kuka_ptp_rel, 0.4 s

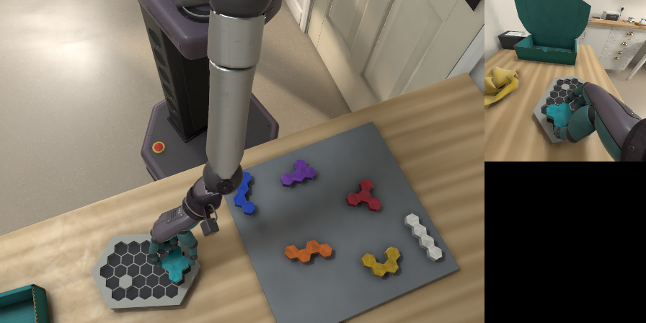R joints 20 53 -13 100 94 -30 5, 485 -378 59, 44 -27 -86, -53 -85 0, 33, tips 14 13 124, 15 78 125, 6 45 63, -10 43 56, -22 42 51. Torso joints 730. Base. Camera 740 -391 1049, -33 24 -91, 59 81 0

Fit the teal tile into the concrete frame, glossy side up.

PTP_REL {A1 -0.21, A2 1.45, A3 -0.11, A4 -0.75, A5 -0.65, A6 -0.05, A7 1.59}
GRIP(18.4)
